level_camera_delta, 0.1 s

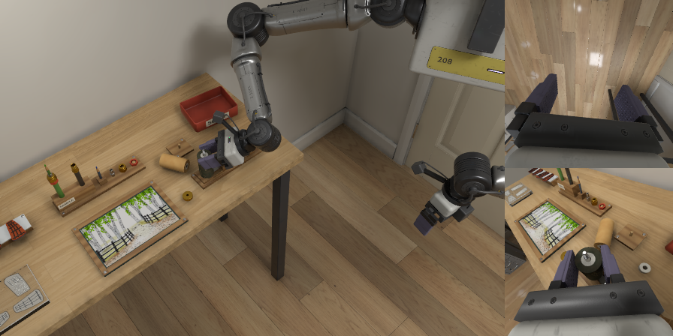R -148 1018 860, -90 43 -2, -2 0 100, 39. L 415 1005 648, -16 99 3, 82 11 56, 94. Base. Camera 1108, -2 78 63, 100 2 0

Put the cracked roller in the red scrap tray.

R500498500500500500462 L500500500 B500500500
